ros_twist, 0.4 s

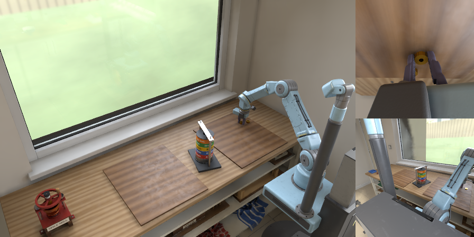R 636 -73 26, -1 0 -100, 97 23 -1, 24. Base. Camera -533 1281 1241, 68 -47 -56, -57 -82 -1

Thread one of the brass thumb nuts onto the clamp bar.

twist: {linear: {x: -0.013, y: 0.096, z: 0.117}, angular: {x: 0.00, y: 0.00, z: -0.06}}
gripper: {position: 0.000}
cmd_vel: {linear: {x: 0.000, y: 0.000}, angular: {z: 0.000}}
